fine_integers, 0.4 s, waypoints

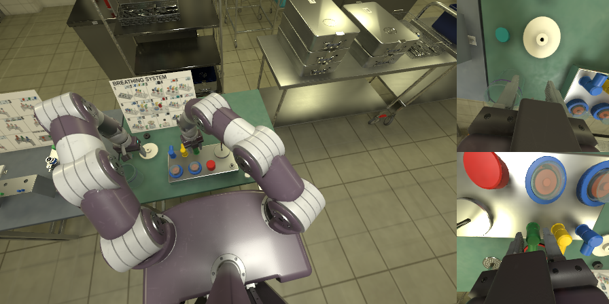R 473 70 98, 1 1 -100, -23 97 0, 42. L 477 349 125, 1 0 -100, 0 -100 0, 56. Base. Camera 7 -10 890, 46 -9 -88, -20 -98 0
47265,6994,9790,-3584,31084,91,4173,47661,34940,12519,-31384,55,-127,5613,0,0,0

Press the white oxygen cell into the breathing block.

45409,4532,13466,592,31327,102,4173,47658,34952,12514,-31385,54,-136,5613,-1,-6,0
